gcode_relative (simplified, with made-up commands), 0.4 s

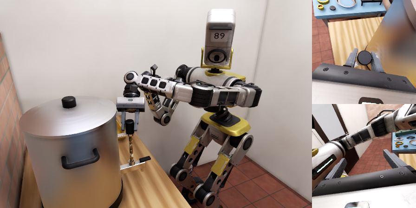R 286 0 347, -28 96 -7, 96 28 -6, 110. L 594 81 274, 42 57 -71, 81 -59 0, 38. Base. Camera 933 767 702, -51 -76 -40, -83 56 0

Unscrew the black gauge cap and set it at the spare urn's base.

T2 G91 G1 X5.2 Y-3.5 Z0.3 A0.1 B-0.1 C-30.6 S45.6
